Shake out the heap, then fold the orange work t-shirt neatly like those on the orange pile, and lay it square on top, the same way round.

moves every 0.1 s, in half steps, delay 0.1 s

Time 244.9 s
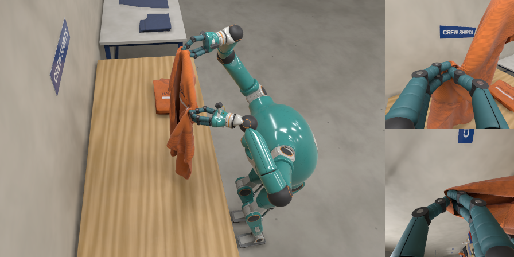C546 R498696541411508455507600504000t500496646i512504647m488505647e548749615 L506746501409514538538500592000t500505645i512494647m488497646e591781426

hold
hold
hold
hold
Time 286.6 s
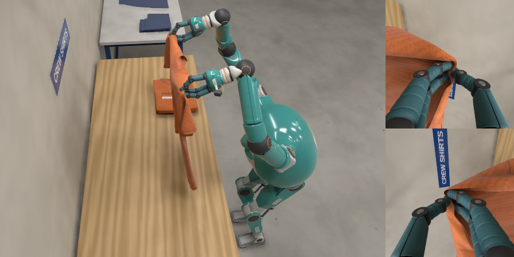C546 R483706587407535487534594505000t500496645i512503647m488504647e551750631 L496706490407535488466406495000t500508645i512496647m488497647e571751467

R551564507500500500500e482538568 L551564507
R564582510 L565584508
R568584511 L567586509
R568584511 L567586509
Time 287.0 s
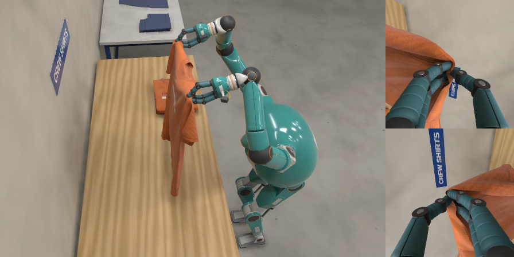C546 R491717588407534487533594505000t500496645i512503647m488504647e549756642 L505717492406533487467406495000t500508645i512496647m488497647e572757456

R555568508 L554568509
R528536504 L528536504
R494494498 L494494501e505494504
R459450493 L461452495
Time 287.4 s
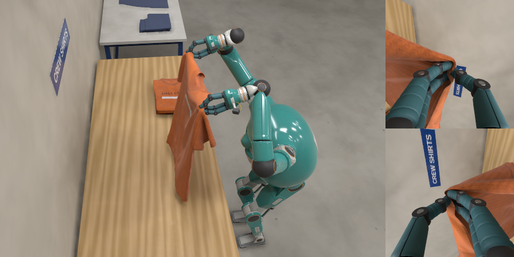C546 R503731590407534487533594505000t500496645i512503647m488504647e550762652 L516731493406533487467406495000t500508645i512496647m488497647e575763447

R441424491 L441422491
R433416491 L432414489
R433416491 L435416489
R438418492 L439418490
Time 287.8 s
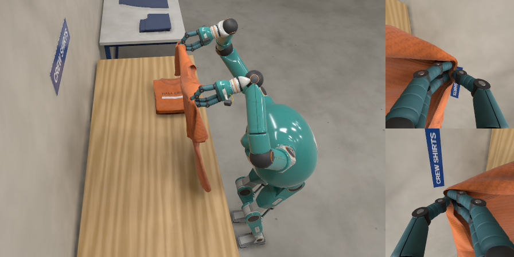C546 R491718588407535487535594505000t500496645i512503647m488504647e549756642 L505717492407535488466406495000t500508645i512496647m488497647e573757456

R460448496 L461446492
R489484501 L488484496
R522528505 L523528503
R549564508 L551564507
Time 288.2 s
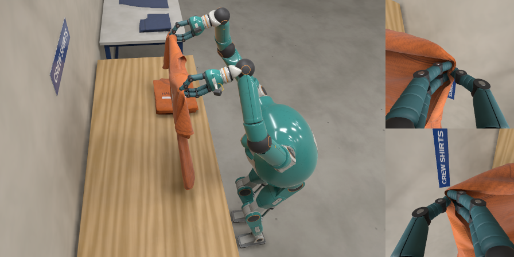C546 R483706587407535487534594505000t500496645i512503647m488504647e550751630 L496706490407534488466406495000t500508645i512496647m488497647e571751467

R565582511 L565582508
R568584511e503536577 L568586511
R567584509e509532569 L568586511
R555568508 L553570507
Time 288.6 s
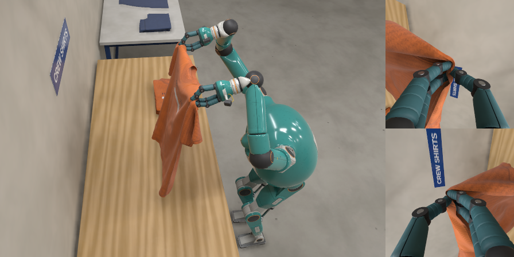C546 R495722589407533487533594505000t500496645i512503647m488504647e549758646 L508722492406533487467406495000t500508645i512496647m488497647e573759452

R528536504 L526536503
R494494498 L494494501
R461452495 L461452495
R441424491 L441424491
